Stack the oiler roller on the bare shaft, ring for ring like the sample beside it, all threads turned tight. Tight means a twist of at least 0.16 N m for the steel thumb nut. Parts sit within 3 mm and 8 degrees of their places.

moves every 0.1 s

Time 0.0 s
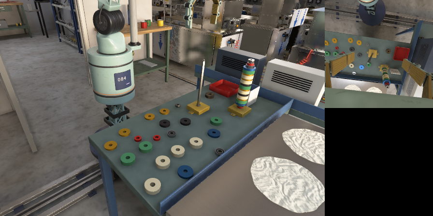C531 R546548523500600500575500567176e458398569

R500500500500500500460
R496507493501500501460
R490517483503501502460
R484528471505501503500
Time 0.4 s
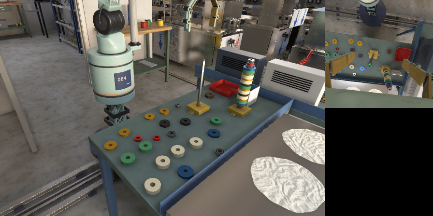C531 R543552519498600503575499566176e460399566

R480535464505501504500
R478538461505501505500
R478539461504502506500
R477539461504501506460
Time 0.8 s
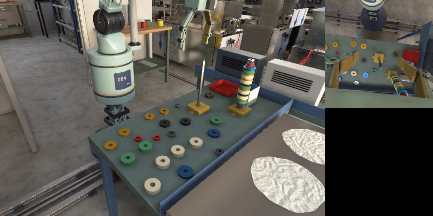C531 R534568503492599513576498565143e470405550

R477539461504501506460
R477539461504501506460
R478539461504501506460
R478539461503501505460
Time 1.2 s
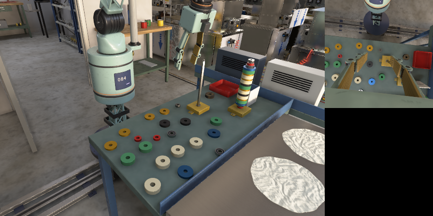C531 R525583487486597521577497563085e479416530

R477539461503501505460
R477539461504501505469
R478539460504501506500
R478539460504501506500
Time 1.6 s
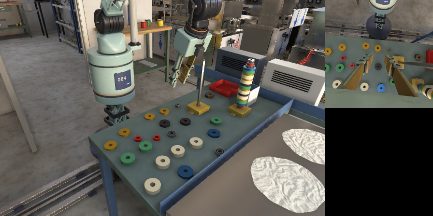C531 R516599471480593530579498562047e484429509

R477539461504501506500
R477539461504501505500
R478540460503500505500
R478539460503500505500
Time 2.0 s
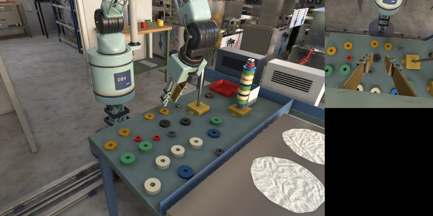C531 R506615455474589538580498560047e487447488

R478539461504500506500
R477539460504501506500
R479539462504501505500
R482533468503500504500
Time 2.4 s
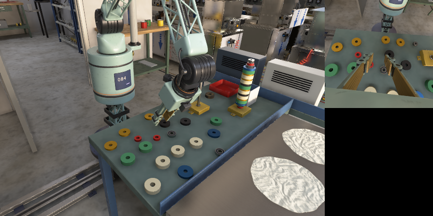C531 R498631439469583546581498558047e486468470

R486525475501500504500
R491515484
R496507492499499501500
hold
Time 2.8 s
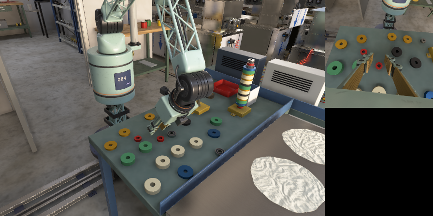C531 R494636434467581548581499558047e486479462

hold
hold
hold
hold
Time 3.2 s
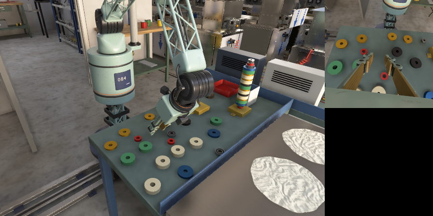C531 R494636434466582547581500559047e486478463

hold
hold
R505490497500503500500
R510482495500506500500
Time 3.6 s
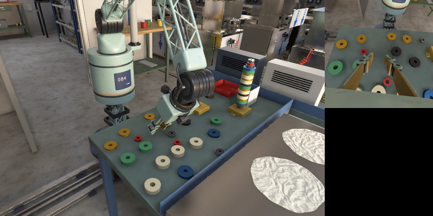C531 R496634433468582547582500557047e486478463

R511482494500512500500
R509490496500517500500
R507496497500520500500
R506497498501520499500
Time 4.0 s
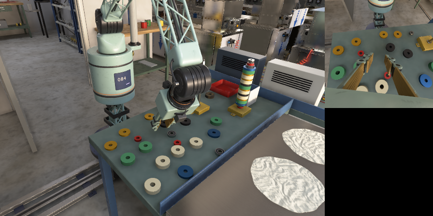C531 R499630431479582553593501536047e482476462

R505499498501520499500
R504500497500520499500
R505500498500520499500
R505500498500520499500
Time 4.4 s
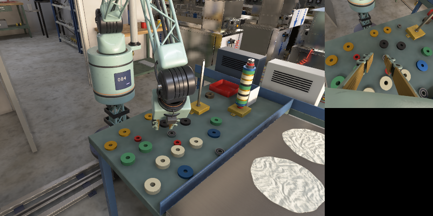C531 R501630430494582557600501510047e475476459

R506501498500520499500
R506502497500520499500
R507504497500520499500
R508507496500519499500
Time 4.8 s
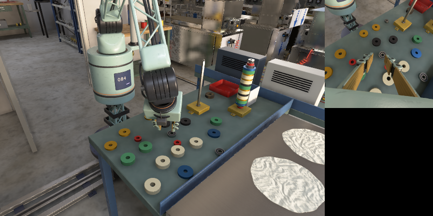C531 R504631429510582556598501482047e468475457

R510512495500513499500
R510516494500506499500
R509513497
R504505499
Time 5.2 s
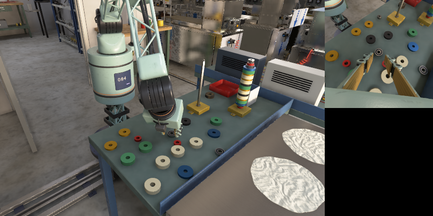C531 R508636428515582556596500474047e468479454

hold
hold
hold
hold
hold
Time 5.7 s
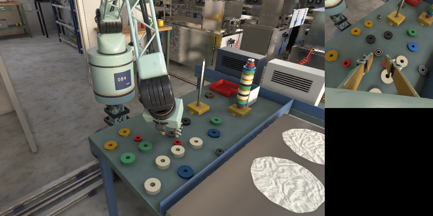C531 R508636427515582555596500473047e468478454

R504490498
R509483496
R516488493
R520501492500499500500
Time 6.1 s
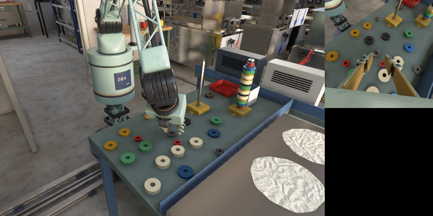C531 R511631426516582555596499473047e469477456

R517512493
R510513496
R504510498
R501505499
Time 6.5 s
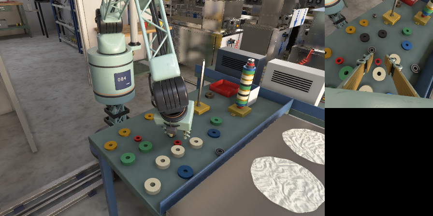C531 R516636424515582555597500475047e473483454

R500501500500500500500
hold
hold
hold
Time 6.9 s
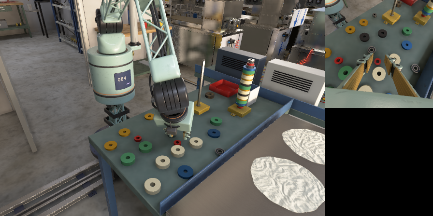C531 R516636424514582556597500475047e473483454

hold
R500510501
R500519502
R500523502
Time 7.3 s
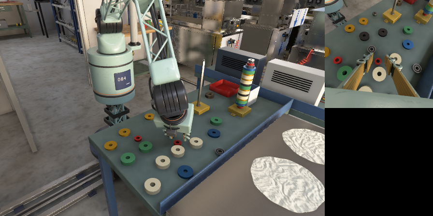C531 R516640424514582556597500475047e473485453

R500517501
R500510500
hold
hold
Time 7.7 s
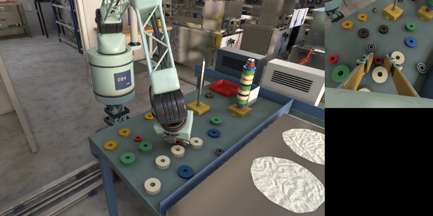C531 R516645424514582556597500475047e474489451

R500500500499500500475
hold
R500500500500500500500
hold
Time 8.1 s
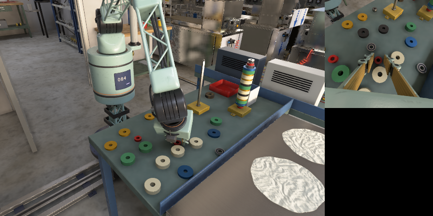C531 R516645424515582555597500475034e474488452

hold
hold
hold
hold
R501486502500501500500
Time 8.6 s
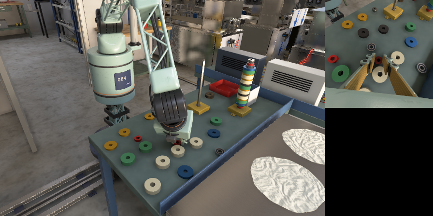C531 R516645424515582555597500475030e474488452

R502471506
R506458515500502500500
R511456524500504500500
R513457531501505500500
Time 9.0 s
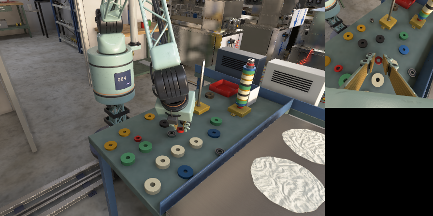C531 R519628432517583553595499470030e473475459

R514457533501505500500
R514458533502505500500
R514457533502505500500
R514457533502505500500
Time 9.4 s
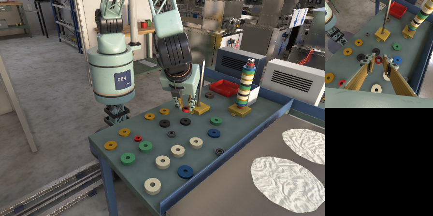C531 R525611445521583551593499462030e473456472

R514457533502505500500
R515458533502505500500
R514458533502505500500
R514458533502505500500
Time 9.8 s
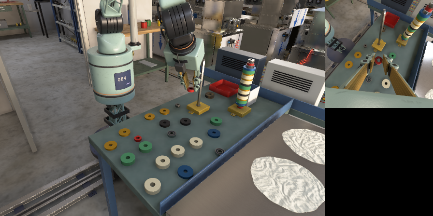C531 R530594459525583549589499455030e471440487

R514457533503505499500
R515457533502505499500
R514458533502505499500
R515461534502504500500
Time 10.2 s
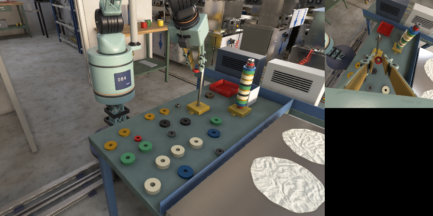C531 R536577472530583548586499448030e469426503

R514467532502504500500
R514481531
R513493530502501499500
R512503526
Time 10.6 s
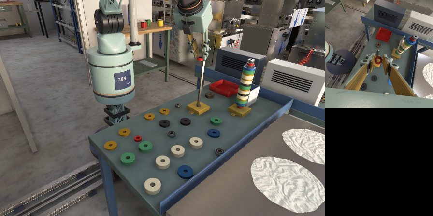C531 R542570485531583547584500446030e468418515

R509505521
R505504513
R503502505
hold
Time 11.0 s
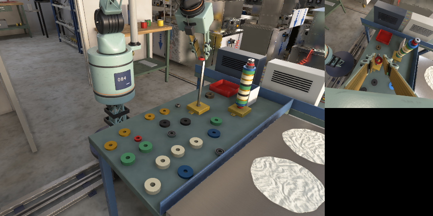C531 R544571490531582548584500446030e469418517

hold
hold
hold
hold
R505500509
